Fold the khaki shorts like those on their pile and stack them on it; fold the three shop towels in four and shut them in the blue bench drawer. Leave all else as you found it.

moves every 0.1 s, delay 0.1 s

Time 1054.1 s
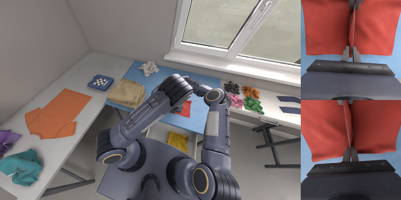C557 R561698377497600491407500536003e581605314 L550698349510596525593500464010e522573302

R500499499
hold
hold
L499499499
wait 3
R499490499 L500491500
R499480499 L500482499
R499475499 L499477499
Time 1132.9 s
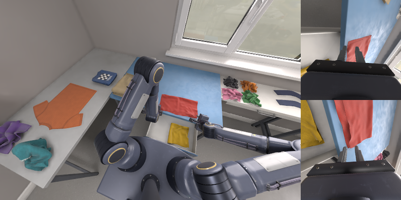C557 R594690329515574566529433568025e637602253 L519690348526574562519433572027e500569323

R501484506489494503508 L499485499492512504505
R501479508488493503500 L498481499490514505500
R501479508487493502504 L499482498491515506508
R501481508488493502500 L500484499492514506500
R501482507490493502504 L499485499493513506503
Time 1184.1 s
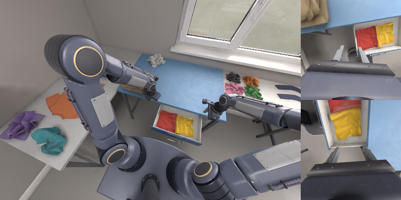C557 R596676322490599503532500595073e617567263 L507654348514597522583500444043e461539298

R484527496499500496500
R485527496499500497500
R488527496499500497500
R489527497499500497504
R489527497
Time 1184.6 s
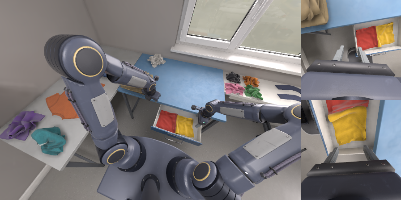C557 R589692320496600501532500595084e614573276 L507654348515597522583500444043e461539298

R490527497500500498500
R491527497500500498500e495517521
R492526497500500498504
R493525497
R493523498500500499500
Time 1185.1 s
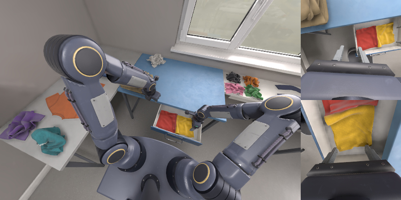C557 R585706319499600500532500595088e611581287 L507654348515597522583500444043e461539297

R495521498
R497519499
R498517500
R498516500500500500503
R498514499
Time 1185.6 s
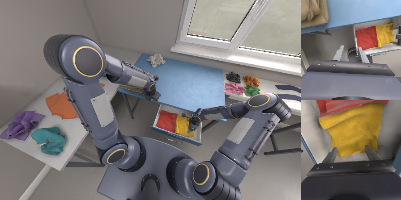C557 R583717319500600500532500595088e609589294 L507654348515597522583500444043e461539297

R499512499
R499511499
R499510500
R499508500
R500506500
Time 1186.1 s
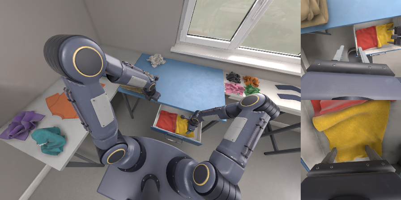C557 R583723319500600500532500595091e608593297 L507654348515597522583500444043e461539297

R500505499500500499497
R500505499500500499509
R500504499
R500505499
hold
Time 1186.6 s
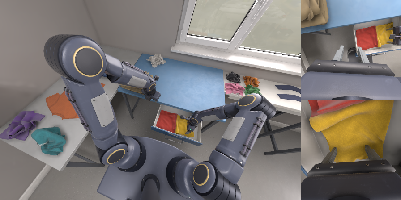C557 R583724319500600499532501595090e607595298 L507654348515597522583500444043e461539298

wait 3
R500503499
R500502499
R500501499
R500500499
hold
hold
R502501498
R505501498e507503496
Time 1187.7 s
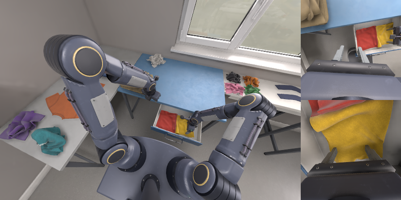C557 R583724319500600500532500595090e607594298 L507654348515597521583500444043e461539298

R507501497e508503495
R507501497e505501496
R506500497e503499497
R506501497
R507501497
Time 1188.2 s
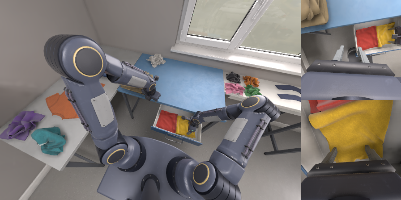C557 R586724318500600500532500595090e610595295 L507654348515597521583500444043e461539298

R506500497
R504501498
hold
hold
R501493500
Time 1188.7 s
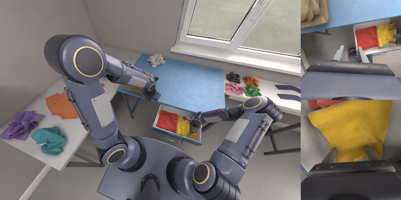C557 R588724317500600500532500595090e611595294 L507654348515597522583500444043e461539298

R501485500
R501482500
R500481500
R500481500
R499481500
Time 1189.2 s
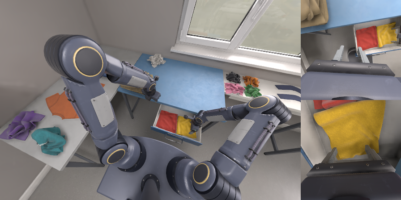C557 R588716318500600500532500595090e611587290 L507654348515597521583500444043e461539298

R499482500
R500483499
R500489499
hold
hold
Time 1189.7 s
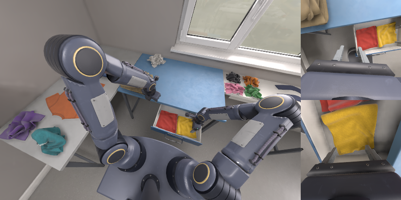C557 R588709318500600500532500595090e612582287 L507654348515597522583500444043e461539298

hold
hold
hold
R500500499
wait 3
R487499505
R474498511
R469498513
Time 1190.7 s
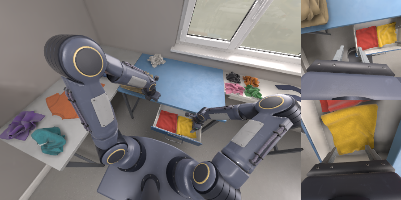C557 R584709319500600500532500595090e609583291 L507654348514597522583500444043e461539298

R472499512
R472499511
R473499510
R475499510e490506511
R477499509e491507510
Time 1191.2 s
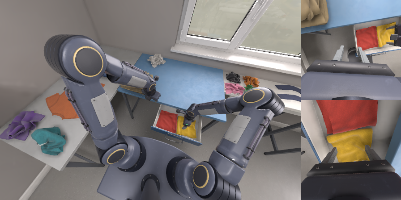C557 R570709326501600500532500595090e601584298 L507654348515597522583500444043e461539298

R478500508e489505510
R480500508e487504510
R480501507
R480502507
R481505507
